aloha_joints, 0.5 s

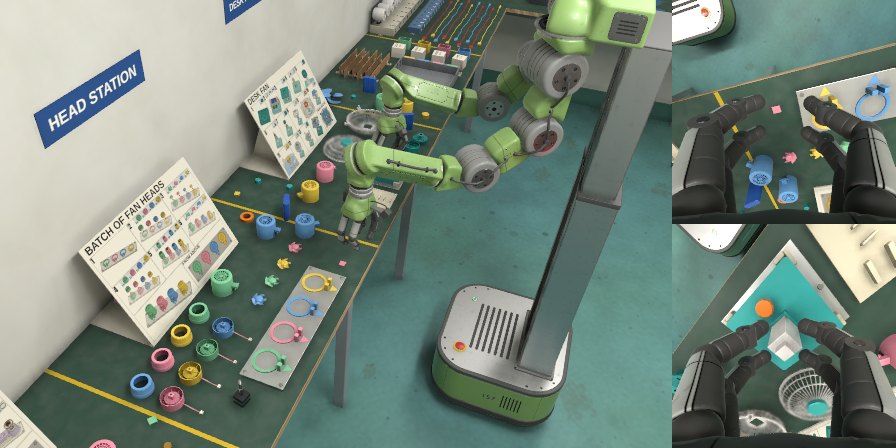R joints -18 21 3 80 132 132 103, 527 -55 87, 0 0 -100, 68 73 0, 28, tips 18 -22 147, 18 22 147, -18 24 146, -18 -23 147. L joints 35 2 42 66 125 141 -15, 449 455 144, 0 0 -100, 27 96 0, 38, tips 18 27 146, 18 -27 147, -18 -27 146, -18 27 146. Torso joints 787. Base. Camera 72 1605 1197, 27 -72 -64, -93 -38 3
[0.610, 0.030, 0.734, 1.149, 2.190, 2.459, -0.266, 0.30, 0.018, 0.027, 0.146, 0.018, -0.027, 0.147, -0.018, -0.027, 0.146, -0.018, 0.027, 0.146, -0.310, 0.371, 0.053, 1.399, 2.296, 2.301, 1.790, 0.22, 0.018, -0.022, 0.147, 0.018, 0.022, 0.147, -0.018, 0.024, 0.146, -0.018, -0.023, 0.147, 0.787, 0.000, 0.000, 0.000]

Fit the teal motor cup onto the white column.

[0.610, 0.030, 0.734, 1.149, 2.190, 2.459, -0.266, 0.30, 0.018, 0.027, 0.146, 0.018, -0.027, 0.146, -0.018, -0.028, 0.146, -0.018, 0.027, 0.146, -0.311, 0.365, 0.079, 1.414, 2.255, 2.362, 1.748, 0.21, 0.018, -0.021, 0.147, 0.018, 0.021, 0.147, -0.018, 0.021, 0.146, -0.018, -0.021, 0.147, 0.787, 0.000, 0.000, 0.000]
